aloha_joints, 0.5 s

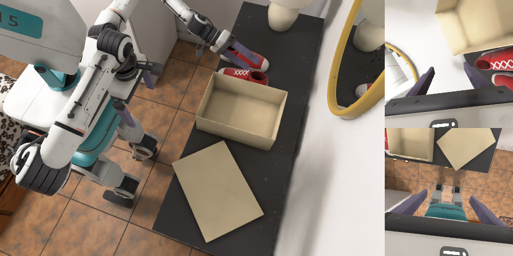R joints 135 10 -86 89 135 -100 85, 304 15 410, 0 0 -100, 0 -100 0, 128. L joints 24 94 -35 119 35 -24 -45, 566 407 230, 90 -10 -42, -37 28 -88, 88. Torso joints 355. Camera 625 -309 1133, -18 38 -91, 94 35 -5
[0.427, 1.633, -0.610, 2.077, 0.618, -0.423, -0.781, 0.69, 2.360, 0.176, -1.499, 1.560, 2.358, -1.753, 1.489, 1.00, 0.355]

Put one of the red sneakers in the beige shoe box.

[0.499, 1.460, -0.541, 2.036, 0.754, -0.802, -0.564, 0.69, 2.360, 0.176, -1.499, 1.560, 2.359, -1.753, 1.489, 1.00, 0.355]
